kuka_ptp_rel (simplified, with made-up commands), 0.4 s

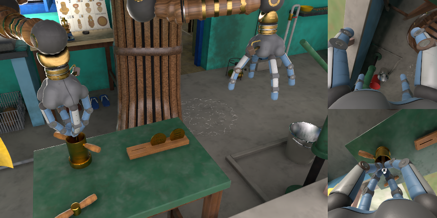R joints 54 49 -92 98 49 -94 6, 637 -223 136, 0 0 -100, 78 62 0, 4, tips 0 -12 178, 21 1 177, 0 11 178, -7 0 177. L joints -51 53 113 130 -41 -94 7, 446 418 184, 13 6 -99, 1 -100 -6, 195, tips 0 110 179, 110 0 179, 0 -110 179, -110 0 179. Torso joints 498. Base. Camera 1266 27 609, -84 4 -54, 4 100 1

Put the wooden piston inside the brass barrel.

R: PTP_REL {A1 -0.03, A2 -0.65, A3 -0.50, A4 -1.27, A5 -0.73, A6 1.12, A7 -0.63}
R: GRIP(0.0)
R: SET_thumb({thumb_x 0.0, thumb_y -2.9, thumb_z 2.0})
R: SET_index({index_x 3.5, index_y 0.1, index_z 2.2})
R: SET_middle({middle_x 0.4, middle_y 3.5, middle_z 3.5})
R: SET_ring({ring_x -2.6, ring_y 0.1, ring_z 3.7})
